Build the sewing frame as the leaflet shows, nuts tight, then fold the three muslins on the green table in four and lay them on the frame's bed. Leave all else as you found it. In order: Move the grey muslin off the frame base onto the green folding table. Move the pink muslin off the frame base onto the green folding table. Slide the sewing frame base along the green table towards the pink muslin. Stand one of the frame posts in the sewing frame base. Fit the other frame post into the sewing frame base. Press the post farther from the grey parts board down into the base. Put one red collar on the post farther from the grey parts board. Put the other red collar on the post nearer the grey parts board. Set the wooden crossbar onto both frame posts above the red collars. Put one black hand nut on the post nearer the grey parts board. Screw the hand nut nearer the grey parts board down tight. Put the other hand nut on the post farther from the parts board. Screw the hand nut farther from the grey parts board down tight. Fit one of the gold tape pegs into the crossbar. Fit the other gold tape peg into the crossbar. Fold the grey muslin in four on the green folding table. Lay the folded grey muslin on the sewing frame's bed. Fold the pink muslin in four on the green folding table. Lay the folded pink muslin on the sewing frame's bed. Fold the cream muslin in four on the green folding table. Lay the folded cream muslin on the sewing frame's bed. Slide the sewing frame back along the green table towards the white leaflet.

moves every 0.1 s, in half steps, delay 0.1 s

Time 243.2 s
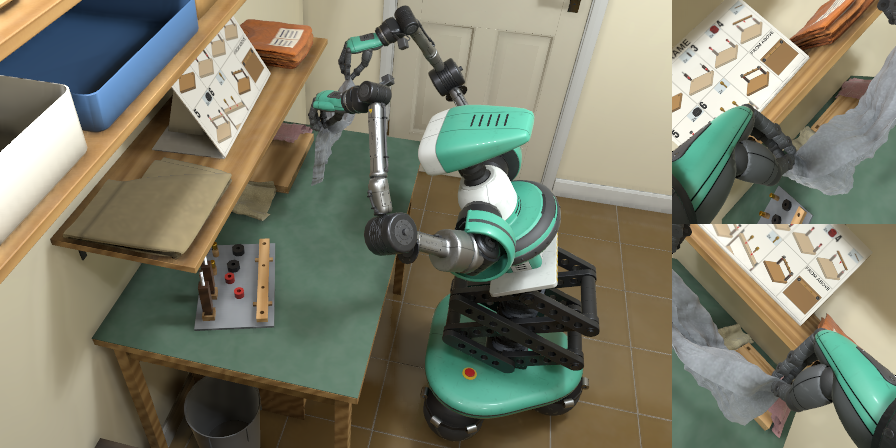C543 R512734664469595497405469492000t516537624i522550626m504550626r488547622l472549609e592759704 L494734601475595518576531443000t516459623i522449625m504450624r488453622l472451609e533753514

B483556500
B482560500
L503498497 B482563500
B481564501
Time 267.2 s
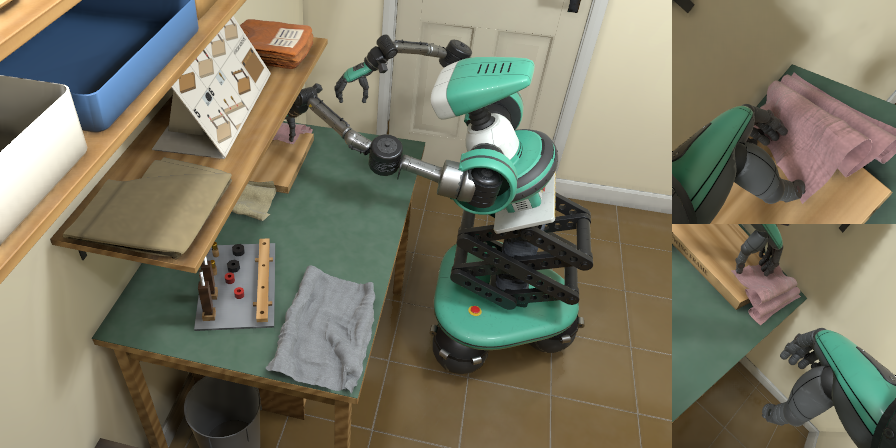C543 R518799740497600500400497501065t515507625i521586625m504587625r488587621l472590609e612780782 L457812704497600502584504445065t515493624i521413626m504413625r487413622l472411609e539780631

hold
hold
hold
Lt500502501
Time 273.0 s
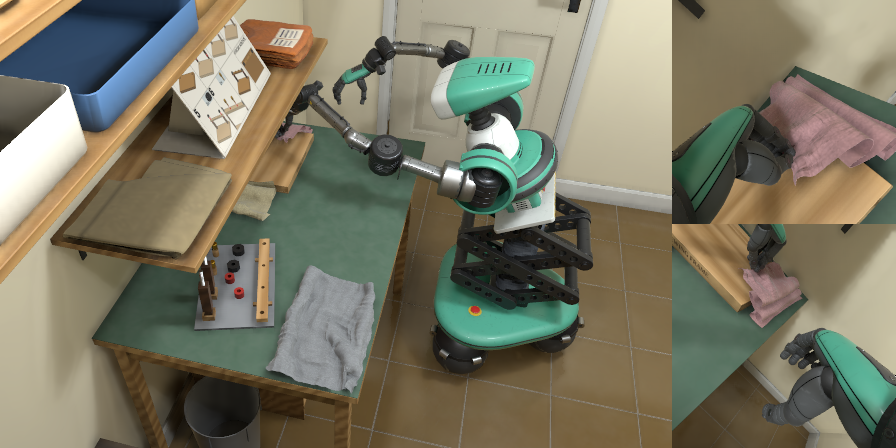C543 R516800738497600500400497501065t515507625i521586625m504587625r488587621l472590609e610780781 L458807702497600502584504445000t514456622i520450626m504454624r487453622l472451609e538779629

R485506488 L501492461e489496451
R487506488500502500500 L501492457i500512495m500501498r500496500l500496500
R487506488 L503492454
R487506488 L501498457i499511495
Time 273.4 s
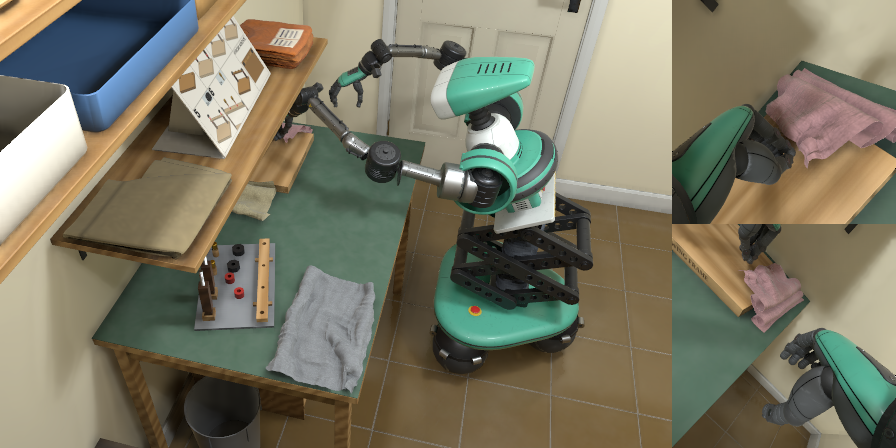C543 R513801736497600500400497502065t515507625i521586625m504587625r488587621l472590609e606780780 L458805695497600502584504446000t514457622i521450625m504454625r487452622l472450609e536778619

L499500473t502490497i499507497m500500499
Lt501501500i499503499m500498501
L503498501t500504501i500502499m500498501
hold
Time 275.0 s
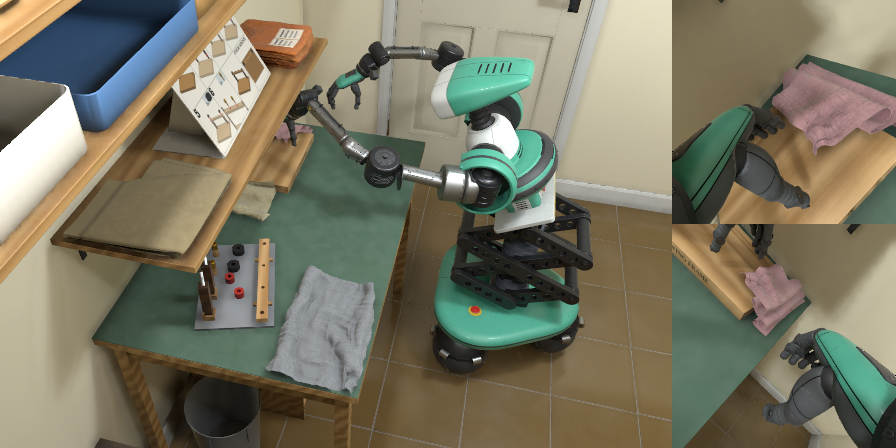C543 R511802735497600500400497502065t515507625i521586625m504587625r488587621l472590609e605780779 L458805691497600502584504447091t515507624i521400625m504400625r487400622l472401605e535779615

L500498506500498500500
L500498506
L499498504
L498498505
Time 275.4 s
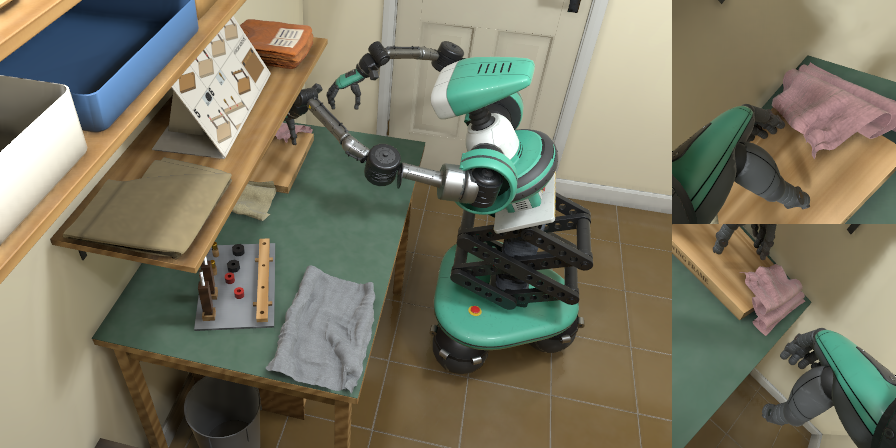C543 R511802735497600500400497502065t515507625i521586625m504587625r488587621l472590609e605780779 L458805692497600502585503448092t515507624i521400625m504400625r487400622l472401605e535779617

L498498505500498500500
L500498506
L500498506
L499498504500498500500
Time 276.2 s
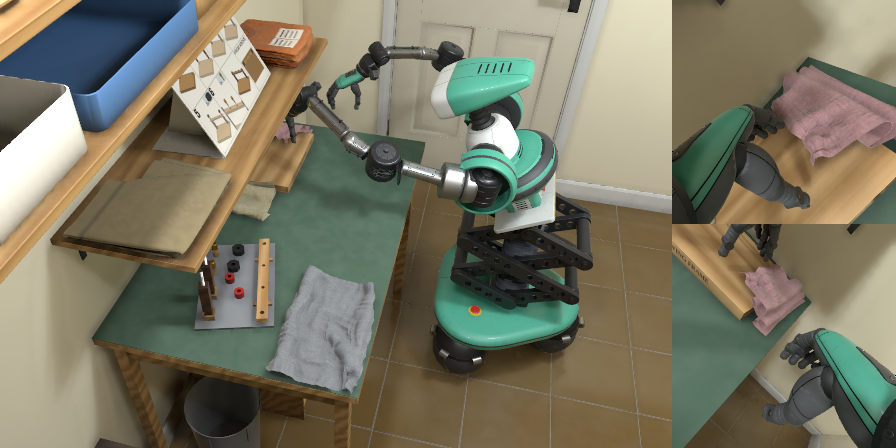C543 R511802735497600500400497502065t515507625i521586625m504587625r488587621l472590609e605780779 L457804694497600502586503449092t515507624i521400625m504400625r487400622l472401605e536778621

L499498504500498500500
L498498505
L498498505
L499498504500498500500
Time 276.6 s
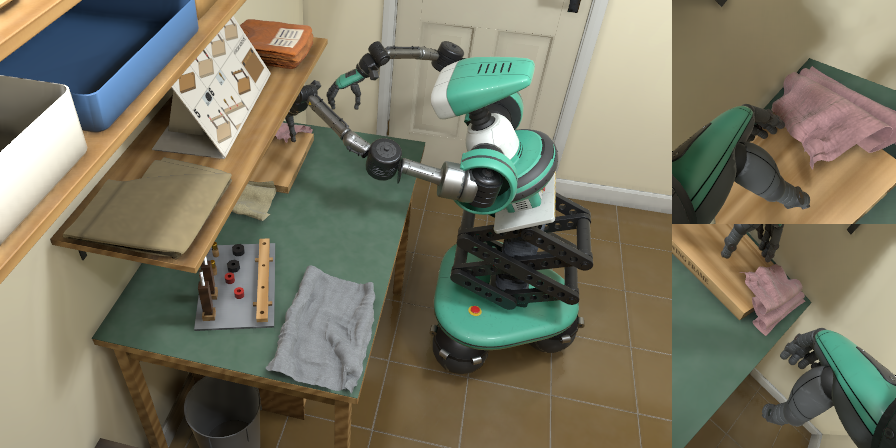C543 R511802735497600500400497502065t515507625i521586625m504587625r488587621l472590609e605780779 L457804695497600502587503450092t515507624i521400625m504400625r487400622l472401605e537777623

L499498504
L499498504
hold
L501498502
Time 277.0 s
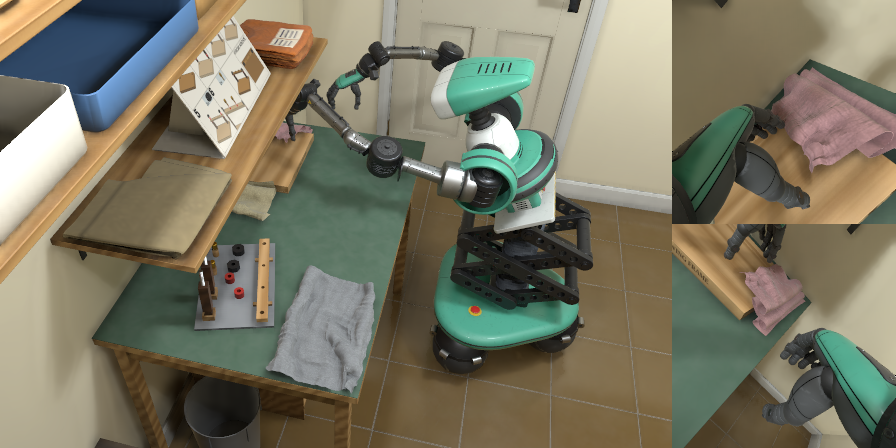C543 R511802735497600500400497502065t515507625i521586625m504587625r488587621l472590609e605780779 L456804696497600502587503451092t515507624i521400625m504400625r487400622l472401605e537777625

hold
hold
hold
L498500513498498501500
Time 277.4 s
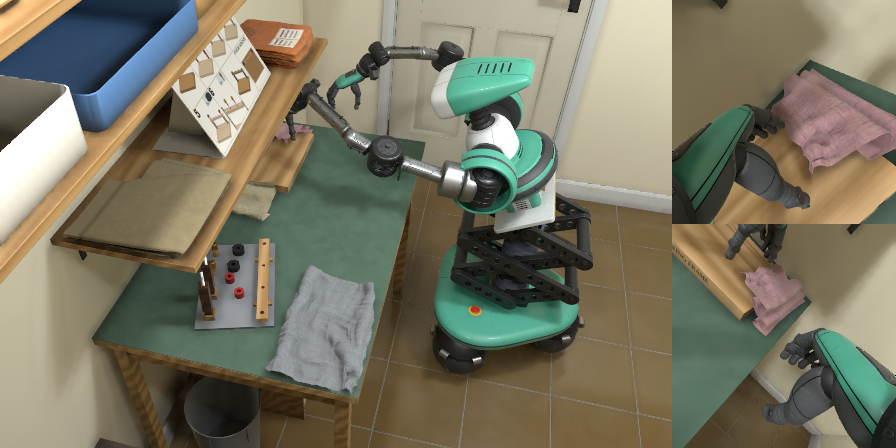C543 R511802735497600500400497502065t515507625i521586625m504587625r488587621l472590609e605780779 L456804697497600502587503451092t515507624i521400625m504400625r487400622l472401605e537777625

L496500525498496501500
L496498531500494500500
L495500527
L497500520500496500500e549484589
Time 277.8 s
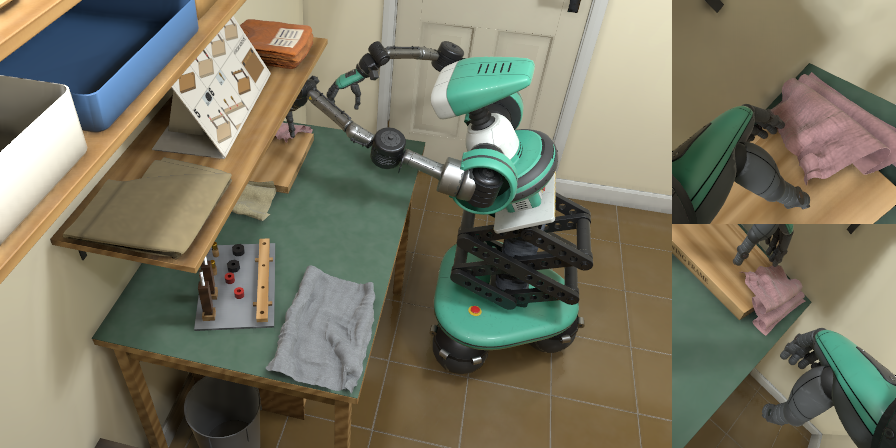C543 R511802735497600500400497502065t515507625i521586625m504587625r488587621l472590609e605780779 L456804701498600502589503454092t515507624i521400625m504400625r487400622l472401605e540776634

Le537488561
hold
hold
hold
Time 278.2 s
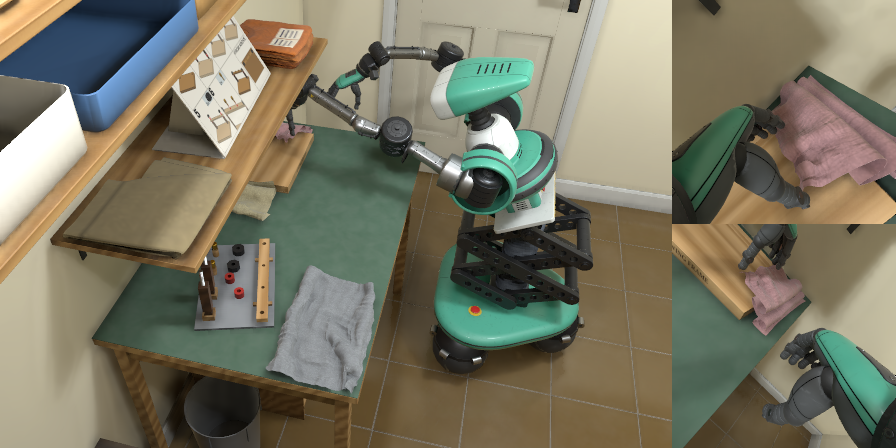C543 R511802735497600500400497502065t515507625i521586625m504587625r488587621l472590609e604780779 L455805703498600501589503455092t515507624i521400625m504400625r487400622l472401605e547774645

hold
hold
L499502503e490506484
L500508500e476520462
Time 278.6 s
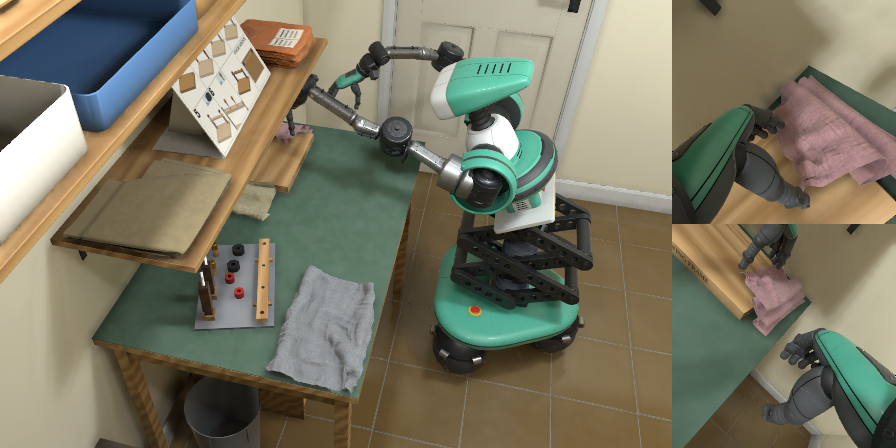C543 R511802735497600500400497502065t515507625i521586625m504587625r488587621l472590609e604780779 L455805703497600501589503455092t515507624i521400625m504400625r487400622l472401605e547774645

L501514497e476522462
L501510497e484516474
L503508501e493508486
L503512501e493506488
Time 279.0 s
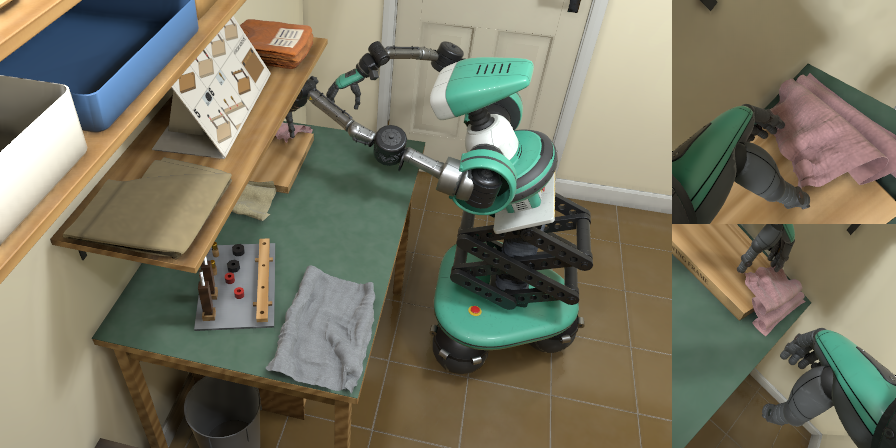C543 R511802734497600500400497502065t515507625i521586625m504587625r488587621l472590609e604780779 L455807703497600501589503455092t515507624i521400625m504400625r487400622l472401605e542777639

Le497504492
hold
hold
hold
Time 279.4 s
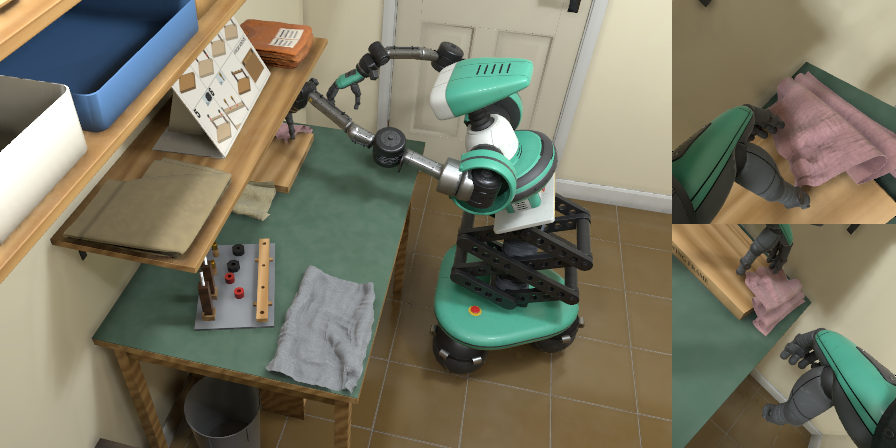C543 R511802735497600500400497502065t515507625i521586625m504587625r488587621l472590609e604780779 L455808703497600501589503455092t515507624i521400625m504400625r487400622l472401605e542778638

Lt500496500i500503500m500503500r500503500l500503501
Lt500494500i500506500m500505500r500505500l500505502
Lt500494500m500505500l500505502
Lt500495500i500505500m500505500r500505500l500506502
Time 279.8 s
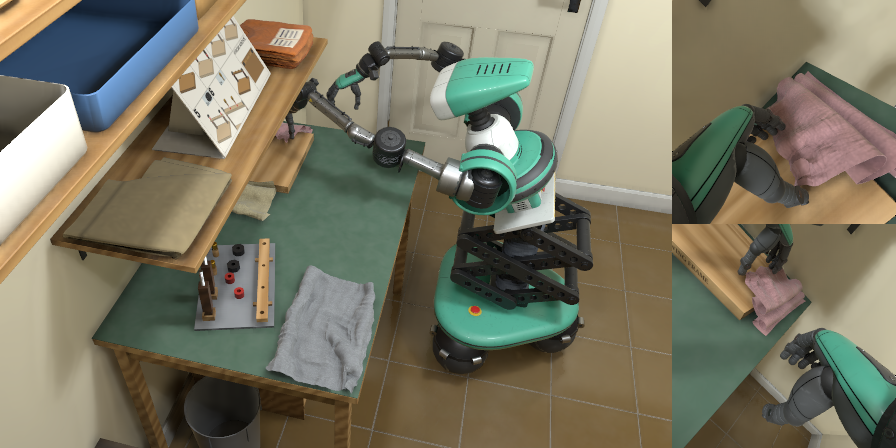C543 R511802735497600500400497502065t515507625i521586625m504587625r488587621l472590609e604781779 L455808703498600501589503455083t515502624i521405625m504404625r487404622l473408608e542778638

Lt500494500i500505500m500505500r500505500l499505501
Lt500494500i500505500m500505500r500505500l499503500
Lt500494500i500505500m500505500r500505500l499500499
Lt500495500i500505500m500505500r500505500l499498498
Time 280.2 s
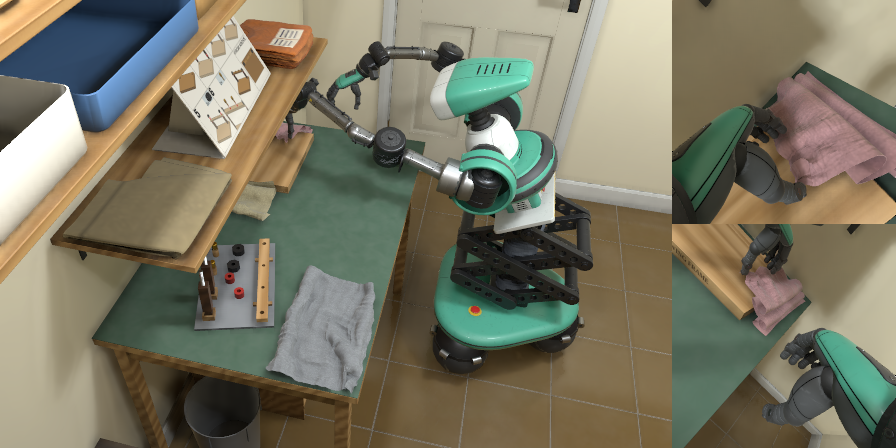C543 R511802735497600500400497502065t515507625i521586625m504587625r488587621l472590609e604781779 L455808703497600501589503455070t515496624i521411625m504410625r487409622l473417611e542778638

Lt500495500i500505500m500505500r500505500l499497498
Lt500495500i500505500m500505500r500505500
Lt500495500i500505500m500505500r500505500l500503499
Lt500495500i500505500m500505500r500505500l500505500
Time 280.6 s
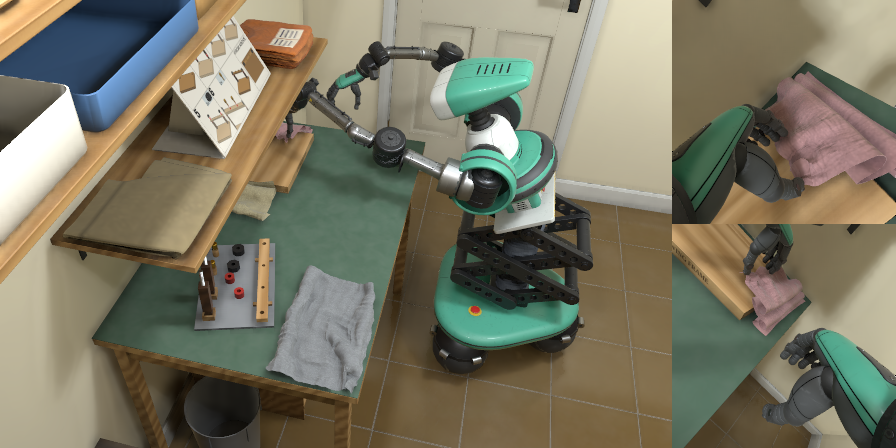C543 R511802735497600500400497502065t515507625i521586625m504587625r488587621l472590609e604781779 L455808703497600501589503455058t515490624i521417625m504416625r487415622l472415609e542778638

Lt500496500i500505500m500505500r500505500l500506500
Lt500496500i500505500m500505500r500505500l500506500
Lt500496500i500505500m500505500r500505500l500506500
Lt500496500i500505500m500505500r500505500l500506500
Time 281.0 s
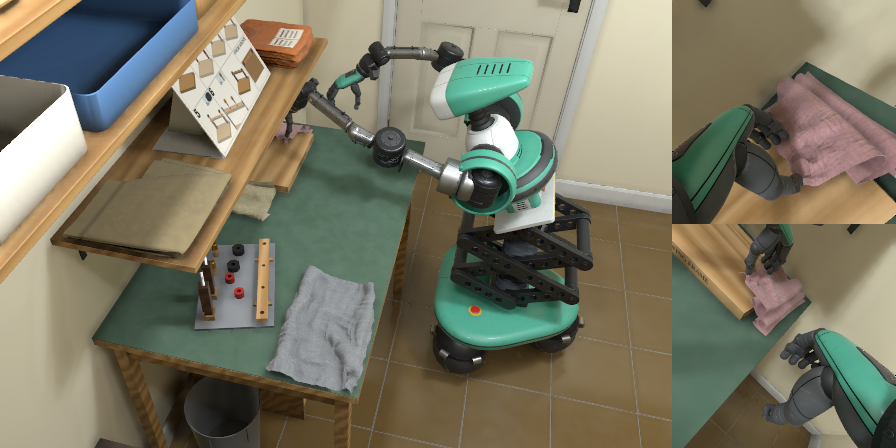C543 R511802735497600500400497502065t515507625i521586625m504587625r488587621l472590609e604781779 L455808703497600501589503455047t515485624i521423625m504422625r487422622l472423609e542778638

Lt500496500i500505500m500505500r500505500l500506500
Lt500496500i500505500m500505500r500505500l500505500
Lt500496500i500505500m500505500r500505500l500505500
Lt500496500i500505500m500505500r500505500l500505500
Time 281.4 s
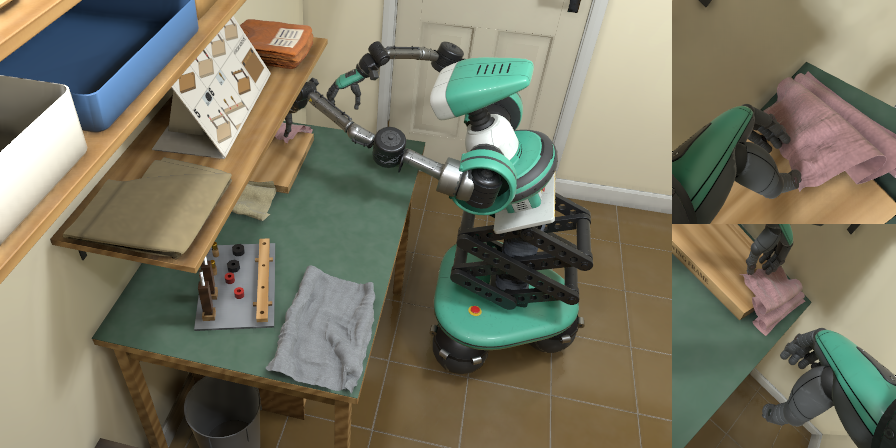C543 R511802735497600500400497502065t515507625i521586625m504587625r488587621l472590609e604781779 L455808703497600501589503455036t515480624i521429625m504428625r487428622l472429609e542778638

Lt500496500i500505500m500505500r500505500l500505500
Lt500496500i500505500m500505500r500505500l500505500
Lt500496500i500505500m500505500r500505500l500505500
Lt500495500i500505500m500505500r500505500l500505500
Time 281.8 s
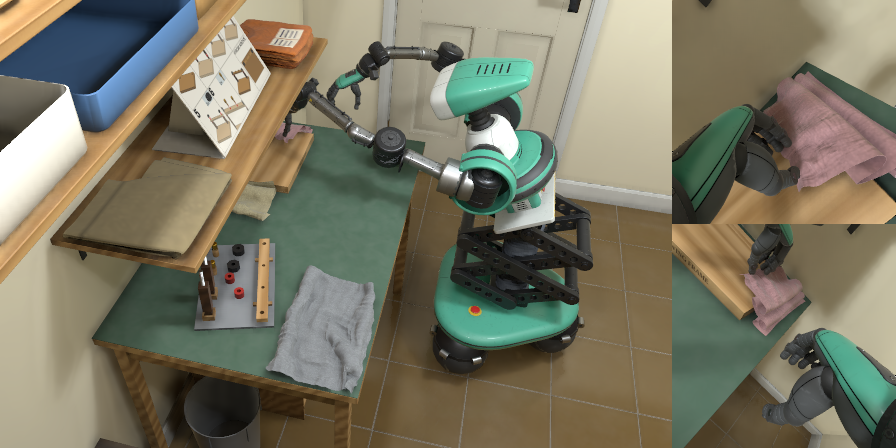C543 R511802735497600500400497502065t515507625i521586625m504587625r488587621l472590609e604781779 L455808703497600501589503455026t515476624i521435625m504434625r487434622l472436609e542778638

Lt500495500i500505500m500505500r500505500l500505500
Lt500495500i500505500m500505500r500505500l500505500
Lt500495500i500505500m500505500r500505500l500505500
Lt500495500i500505500m500505500r500505500l500505500
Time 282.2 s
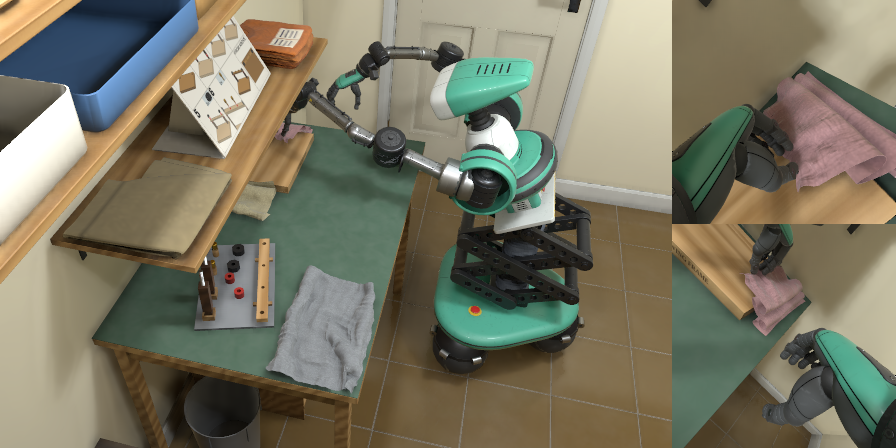C543 R511802735497600500400497502065t515507625i521586625m504587625r488587621l472590609e604781779 L455808703497600501589503455014t515470624i521441625m504440625r487440622l472442609e542778638

Lt500495500i500505500m500505500r500505500l501504500
Lt500495500i500506500m500505500r500505500
Lt499495500m500505500r500505500
Lt499495500m500504500l500501500
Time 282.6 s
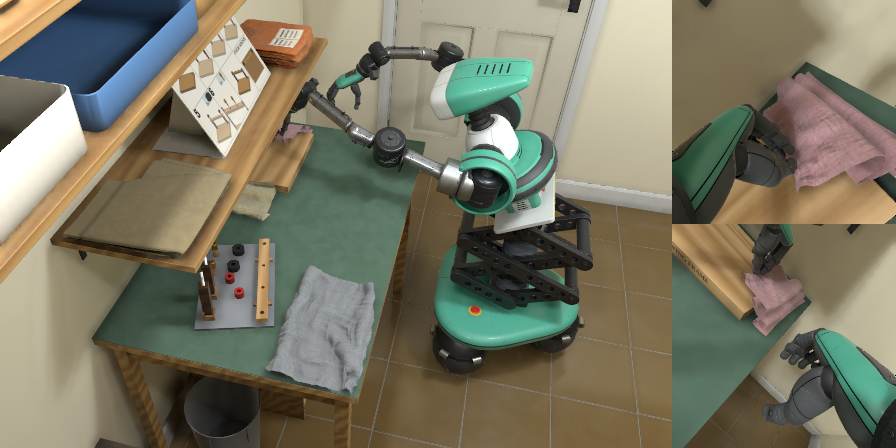C543 R511802735497600500400497502065t515507625i521586625m504587625r488587621l472590609e604781779 L455808703497600501589503455002t516464624i521447626m504446625r487446622l473446609e542778638

Lt500495500
Lt500496500i500501500
Lt501495498i500504499m500502499
Lt501493497i500505498
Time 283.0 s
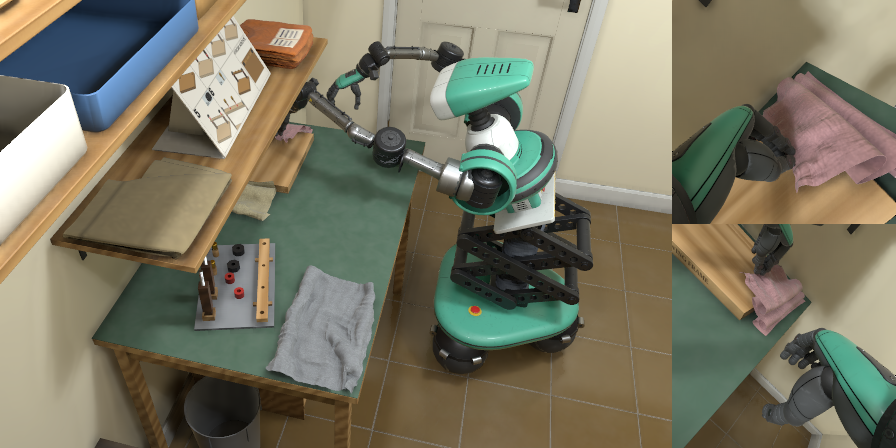C543 R511802735497600500400497502065t515507625i521586625m504587625r488587621l472590609e604781779 L455808703497600501589503455000t515460625i521448626m504449625r487449622l473447609e542778638

Lt501494498
Lt500496499i500503499
hold
hold
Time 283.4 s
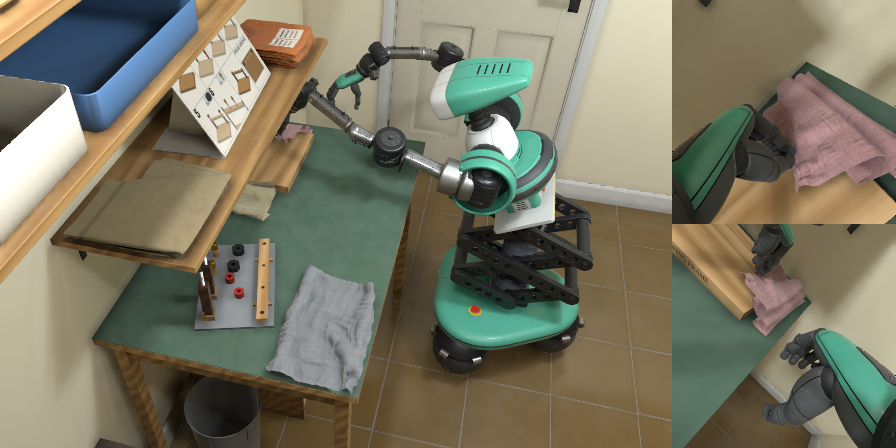C543 R511802735497600500400497502065t515507625i521586625m504587625r488587621l472590609e604781779 L455808703497600501589503455000t515459624i521449626m504450625r487449622l473447609e542778638

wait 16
L502496499t501500500i500499500m500496501r500496501l499496501
L506494498t500518503i501480503m499483503r499481503l496483503
L506492498t500538502i501463502m499464503r499462502l498465500
L505492496t500542499i500458499m500463500r500461499l500463496
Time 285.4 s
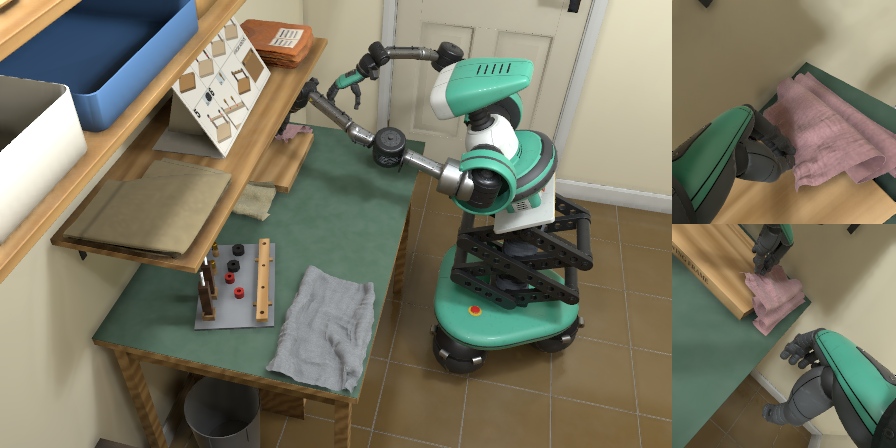C543 R511802735497600500400497502065t515507625i521586625m504587625r488587621l472590609e604781779 L456807703497600501589503455002t515462625i521445627m504445626r487443623l471442611e541778637

L506492498r501474497l503474495
L506492498i499486497m501484497r501487497
Ll502496498
Ll501497499
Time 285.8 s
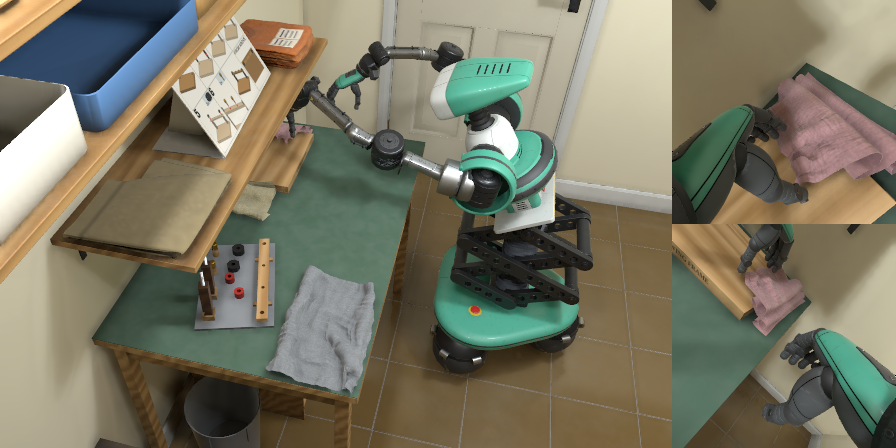C543 R511802735497600500400497502065t515507625i521586625m504587625r488587621l472590609e604781779 L457806703497600501589503455081t515502624i521404626m504408626r487405622l471405607e540778635

Lm500498500
hold
hold
L502498499
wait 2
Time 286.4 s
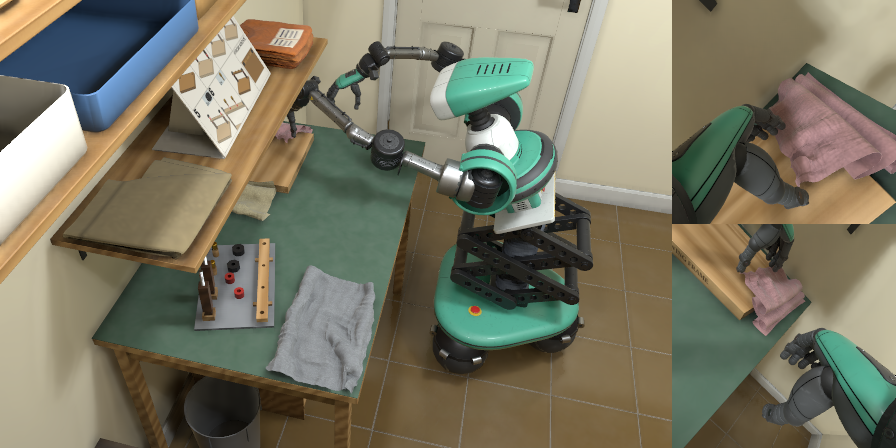C543 R511802735497600500400497502065t515507625i521586625m504587625r488587621l472590609e604781779 L457806703497600501589503455086t515504624i521402625m504403626r487403622l472402606e540778634

hold
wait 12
L499504503
L499508504500502500500e504496505
L498510507500504500500e506494506
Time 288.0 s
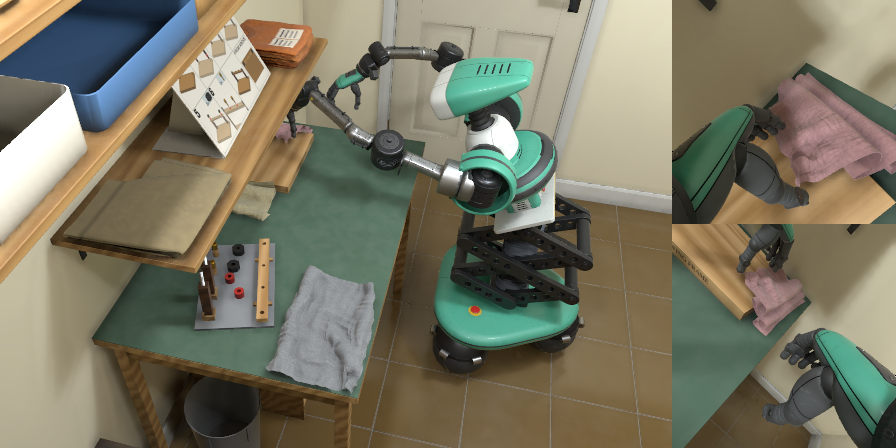C543 R511802735497600500400497502065t515507625i521586625m504587625r488587621l472590609e604781779 L457807703498600501589503455086t515504624i521402625m504403626r487403622l472402606e540778635

L497508503500504500500
L498510505500504500500
L498508505500504500500
hold
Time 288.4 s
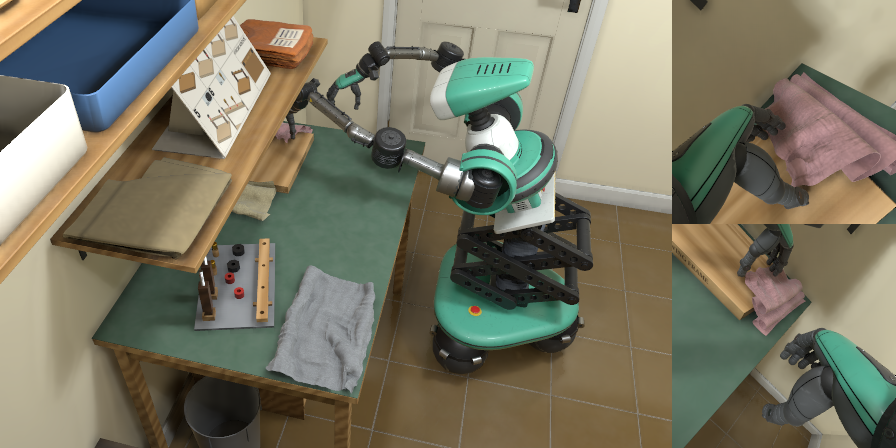C543 R511802735497600500400497502065t515507625i521586625m504587625r488587621l472590609e604780779 L456809704498600501588503452086t515504624i521402625m504403626r487403622l472402606e541777636

L500502500
hold
hold
L500502500
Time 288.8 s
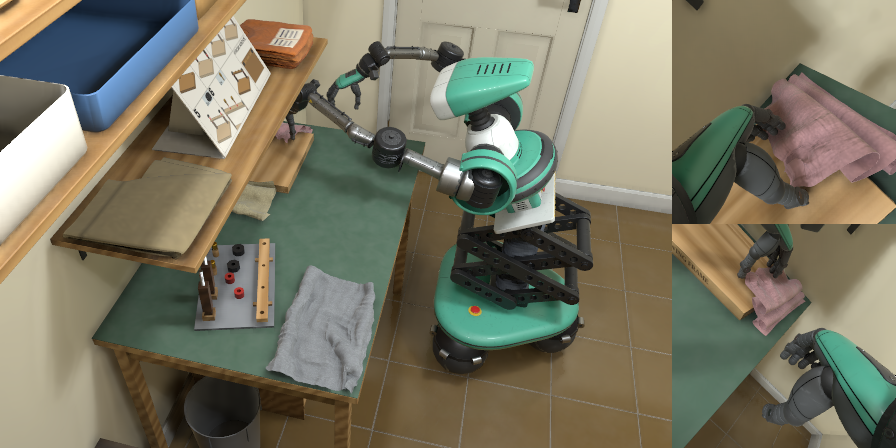C543 R511802735497600500400497502065t515507625i521586625m504587625r488587621l472590609e604780779 L456809705498600501587503451086t515504624i521402625m504403626r487403622l472402606e541778637

L500506500
L502510499
L502510499
L500508500
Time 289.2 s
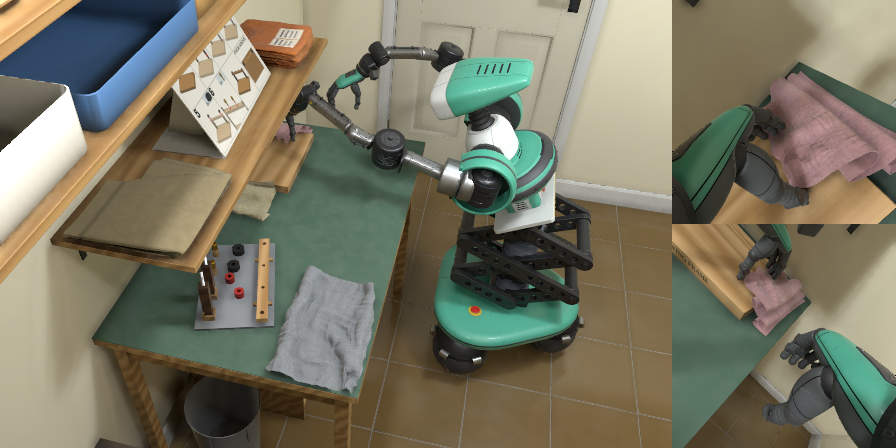C543 R511802735497600500400497502065t515507625i521586625m504587625r488587621l472590609e604780779 L456811705498600501587503451086t515504624i521402625m504403626r487403622l472402606e541779637

L500508500
hold
hold
hold
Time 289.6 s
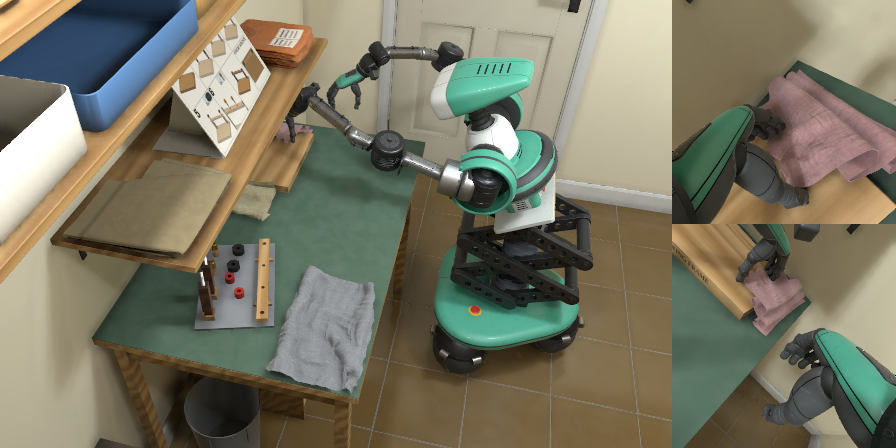C543 R511802735497600500400497502065t515507625i521586625m504587625r488587621l472590609e604780779 L456812705498600501587503451086t515504624i521402625m504403626r487403622l472402606e540779636

Lt500496501i500503500m500502500r500503500
L500504500t500493501i500505500m500504500r500505500l500502501
Lt500494500i500505500m500504500r500505500
Li500505500m500505500r500505500l500502501
Lt500494500i500505500m500505500r500505500l500504502
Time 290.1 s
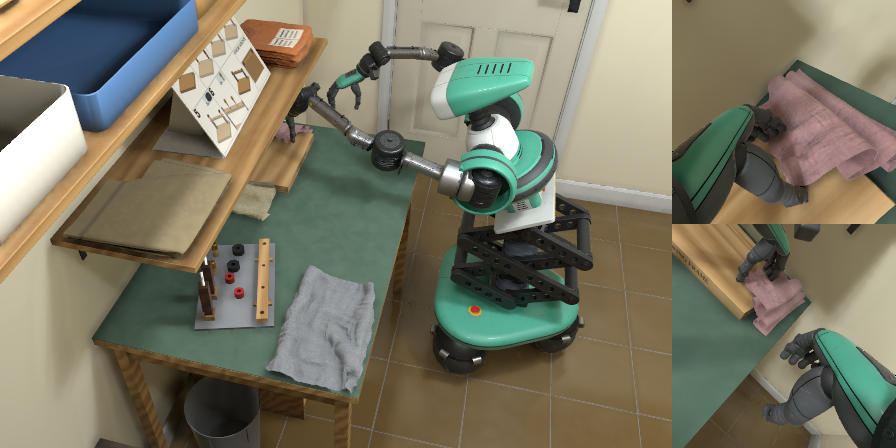C543 R511802734497600500400497502065t515507625i521586625m504587625r488587621l472590609e604780779 L456812704498600501587502451080t515502624i521407625m504406626r487407622l472403606e540779636

Lt500492501i500505500m500505500r500505500
Li500505500m500505500r500505500l500504502
Li500505500m500505500r500505500l500504501
Li500505500m500505500r500505500l500504501
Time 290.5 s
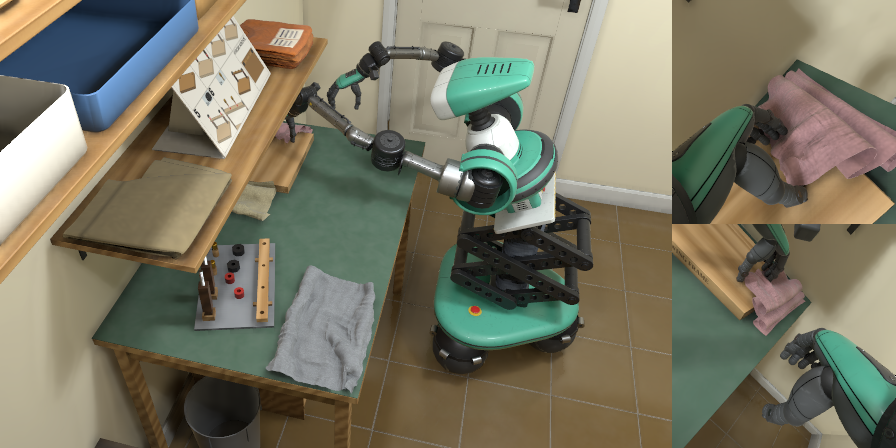C543 R511802734497600500400497502065t515507625i521586625m504587625r488587621l472590609e604780779 L457812704498600501587502451072t515501624i521414625m504412626r487414622l472408608e540779636

Li500505500m500505500r500505500l500505500
Lt500494500i500505500m500505500r500505500l500502500
Li500505500m500505500r500505500l499499499
Lt500494500i500505500m500505500r500505500l499497498
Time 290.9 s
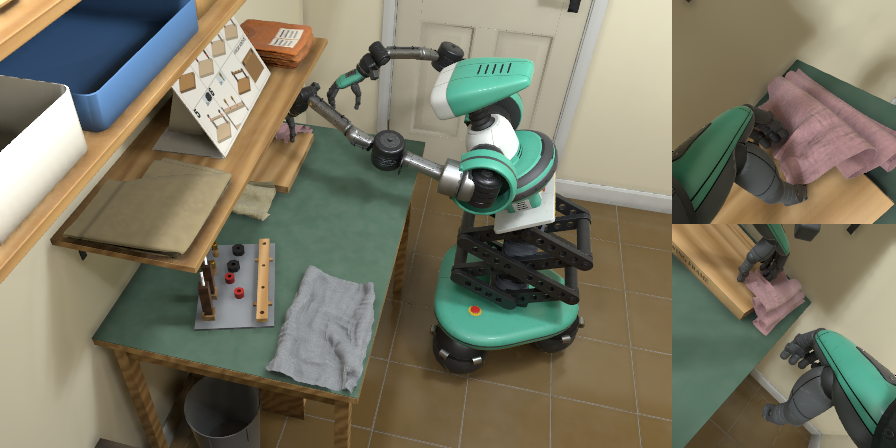C543 R511802735497600500400497502065t515507625i521586625m504587625r488587621l472590609e604780779 L457812704498600501587502451065t515499624i521420625m504418626r487420622l474417611e540779636

Lt500493501i500505500m499505500r500505500
Lt500492501i500505500m499505500r500505500
Li500505500m500506500r500505500l499492498
Lt500494500i500505500m500506500r500505500
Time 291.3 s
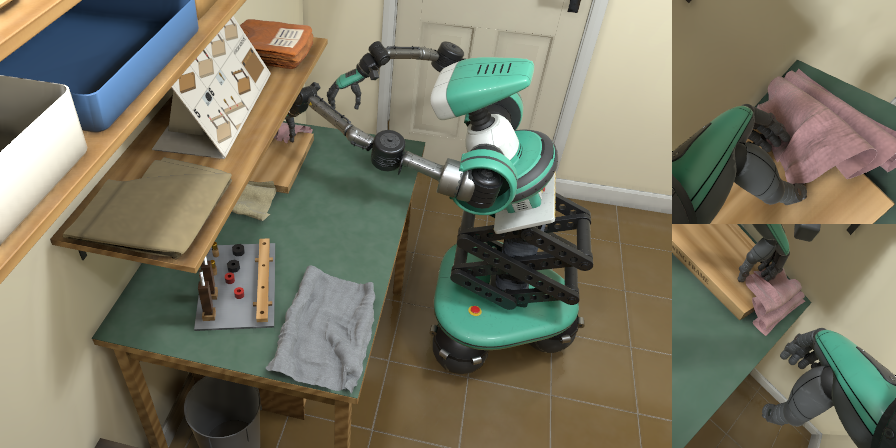C543 R511802734497600500400497502065t515507625i521586625m504587625r488587621l472590609e604780779 L457812704498600501587502451058t515498624i521426625m504424626r487426622l473417611e540779636

Li500505500m500506500r500505500
Lt500494500i500505500m500506500r500505500
Lt500493500i500505500m500506500r500505500
Lt500492500i500506500m500506500r500505500
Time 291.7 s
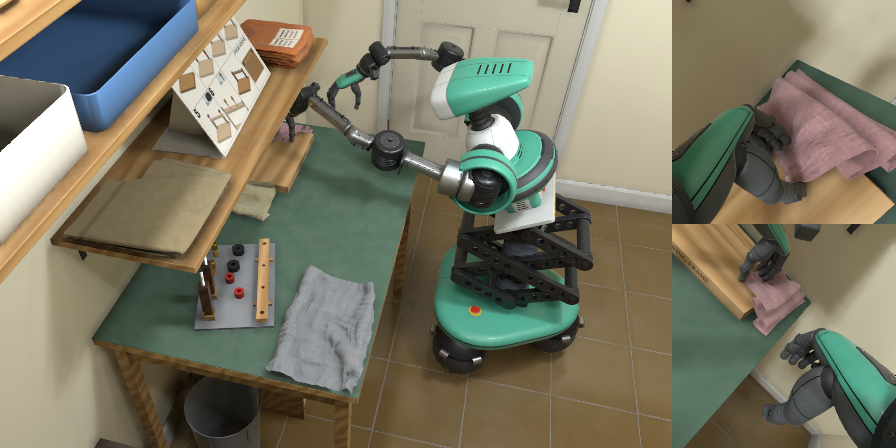C543 R511802735497600500400497502065t515507625i521586625m504587625r488587621l472590609e604780779 L457812704498600501587502451050t515496624i521432626m504432626r487432622l472410609e540779636

Li500506500m500506500r500505500
Lt500492501i500506500m500506500r500505500
Lt500492501i500506500m500506500r500505500
Lt500492500i500506499m500506499r500505500
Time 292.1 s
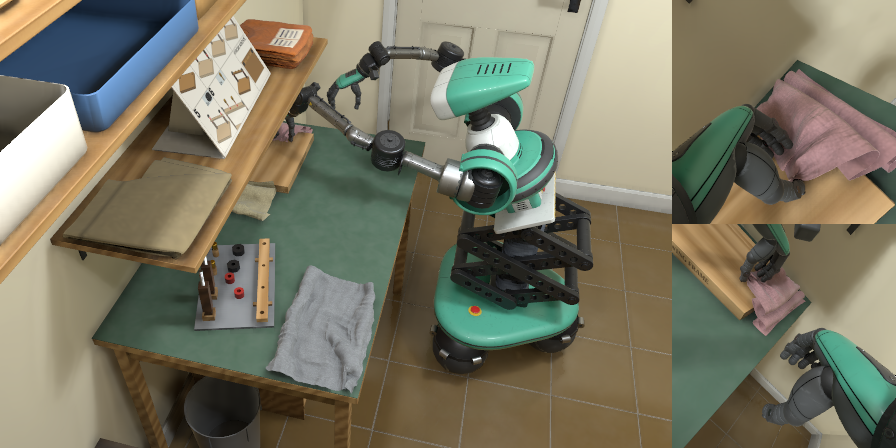C543 R511802734497600500400497502065t515507625i521586625m504587625r488587621l472590609e604780779 L456812704498600501587502451040t515494624i521438626m504439626r487438622l472410609e540779636

Lt500493500i500506500m500506500r500505500
Li500506500m500506500r500505500
Lt500491500i500505500m500505500r500505500
Li500507500m500506500r500505500
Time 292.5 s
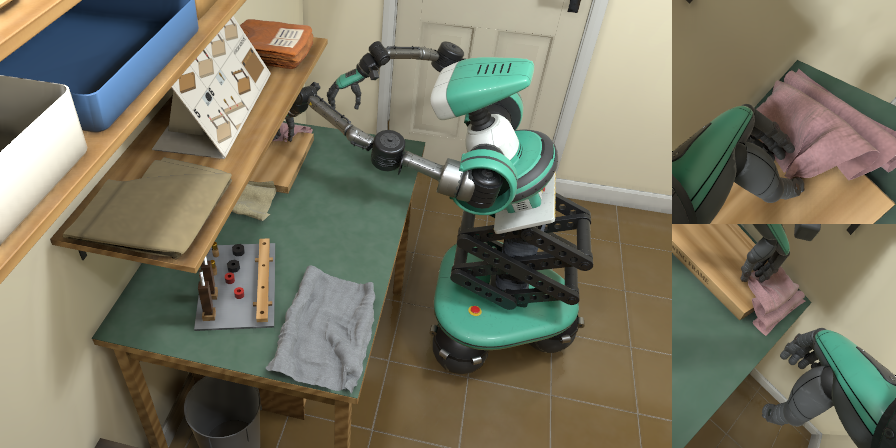C543 R511802734497600500400497502065t515507625i521586625m504587625r488587621l472590609e604780779 L456812704498600501587502451030t515491625i521445626m504446626r488444622l472410609e540779636

Lt500491500i500506499m500506500r500505500
Lt501490500i500505499m500506500r500505500
Lt501490500i500504499r500505500
Lt501490499
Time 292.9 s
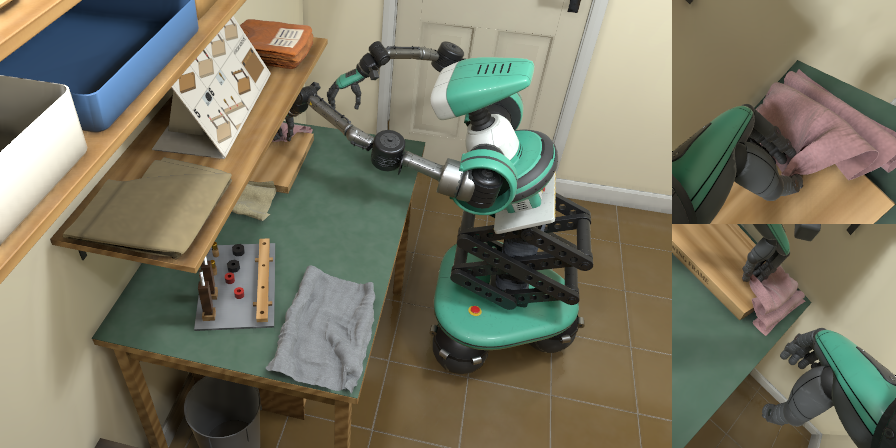C543 R511802734497600500400497502065t515507625i521586625m504587625r488587621l472590609e604780779 L456812704498600501587503451019t515486625i521452625m504453626r488450622l472410609e540779636

Lt500489500
Lt500489500
Lt500490500
Lt500488499
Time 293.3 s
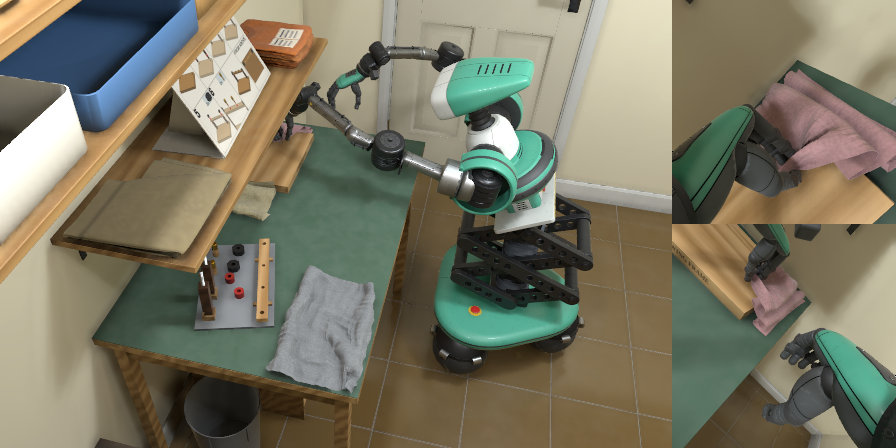C543 R511802734497600500400497502065t515507625i521586625m504587625r488587621l472590609e604780779 L457812704498600501587502451011t515480625i521453624m504454626r488453622l472410609e540779636

Lt500487499
hold
Lt501489499
Lt501490499i500498500
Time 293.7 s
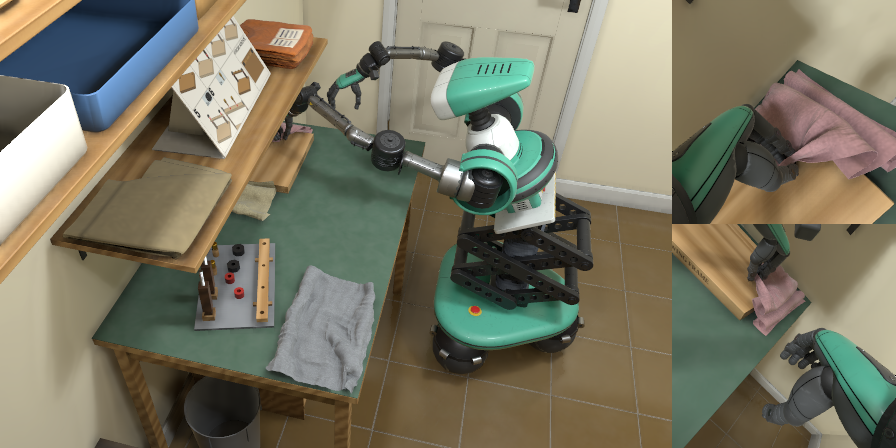C543 R511802734497600500400497502065t515507625i521586625m504587625r488587621l472590609e604780779 L457812704498600501587502451003t514472625i521453624m504454626r488453622l472410609e540779636

Lt501490499
Lt500491499
Lt500490499i500498501
Lt500490499
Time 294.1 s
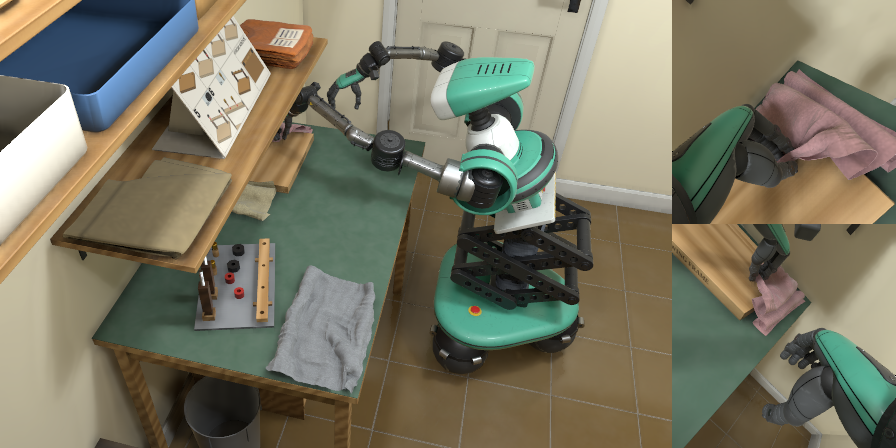C543 R511802734497600500400497502065t515507625i521586625m504587625r488587621l472590609e604780779 L457812704498600501587503451001t515468626i521450625m504453626r488453622l472410609e540779636

Lt500490499
Lt501492498i499503499m500502499
Lt501487496i499506498m501503498
Lt501486496i499507498
hold
